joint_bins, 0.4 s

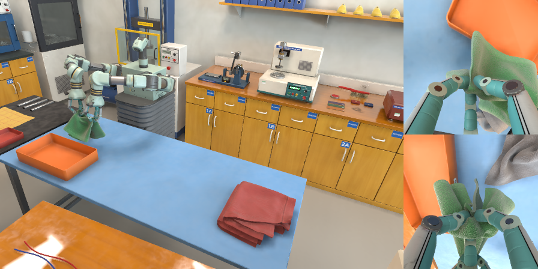R joints 114 15 -102 73 -103 96 57, 605 -45 200, 21 10 -97, -86 50 -13, 10, tips 0 -10 145, 12 7 146, -14 8 145. L joints 112 19 -100 75 -106 98 -5, 608 77 196, 21 -10 -97, 84 -50 23, 6, tips 0 13 145, 7 -3 146, -11 -6 145. Torso joints 247. Base. Camera 1618 1227 940, -79 -36 -50, -45 89 5

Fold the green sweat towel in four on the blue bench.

115 129 128 124 114 102 134 59 128 128 128 128 128 128 128 128 128 115 127 129 123 114 102 137 63 128 128 128 128 128 128 128 128 128 128 128 128 128
